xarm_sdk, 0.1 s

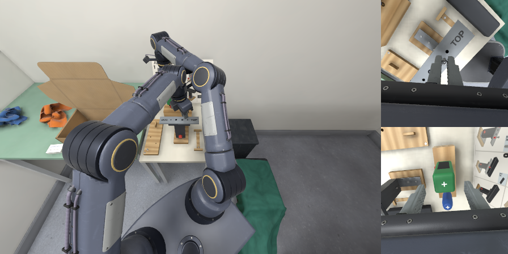R 619 -323 236, 0 0 -100, 80 -61 0, 68. L 390 -278 220, -1 -16 -99, -100 5 0, 10. Base. Camera 33 -46 696, 48 -36 -80, -60 -80 0
right.set_servo_cartesian([618.7, -322.7, 236.2, -179.9, 0.1, 52.7])
right.set_gripper_position(526)
left.set_servo_cartesian([390.4, -278.1, 220.3, 179.9, -9.0, -92.9])
left.set_gripper_position(74)
base.move(0.0, 0.0, 0.0)

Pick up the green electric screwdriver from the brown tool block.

right.set_servo_cartesian([619.1, -323.0, 214.1, -180.3, 0.6, 53.2])
left.set_servo_cartesian([390.5, -277.8, 220.3, 180.0, -9.1, -92.9])
left.set_gripper_position(1)
base.move(0.1, 0.0, 0.0)
